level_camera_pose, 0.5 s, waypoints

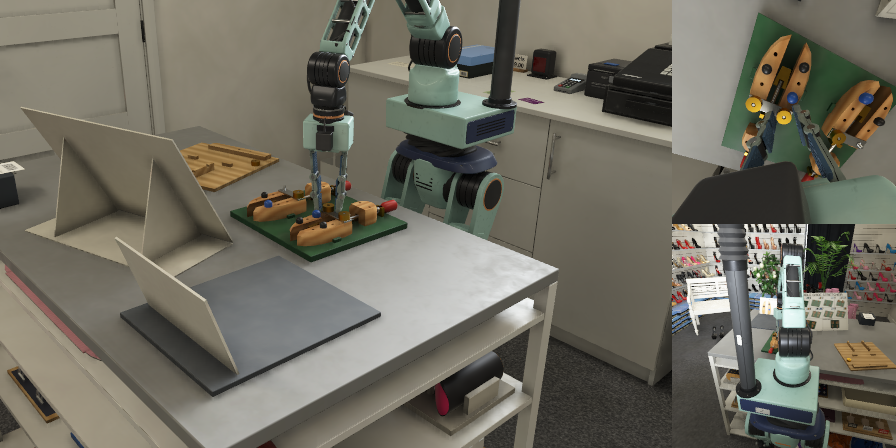R -11 566 1413, 0 100 0, -98 0 20, 32. Base. Camera 638, 0 40 92, 100 -1 0
R497642603500600500402500520032 B500500500

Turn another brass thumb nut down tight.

R497642603500600500400500509013
